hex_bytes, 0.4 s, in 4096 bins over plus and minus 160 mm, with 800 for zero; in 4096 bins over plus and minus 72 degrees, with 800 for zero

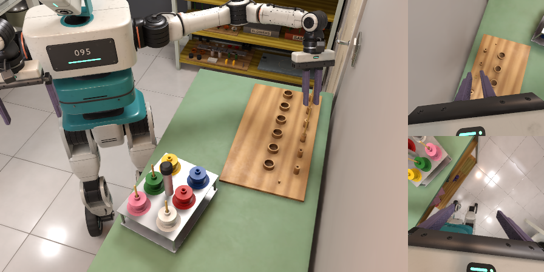R -489 739 805, 0 100 0, -98 0 -21, 128. L 353 851 989, 5 91 -41, -99 -1 -14, 25. Base. Camera 1055, -1 72 70, 100 1 0

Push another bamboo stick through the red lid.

8008008008008008000007D77C381E800800800CEE800800800
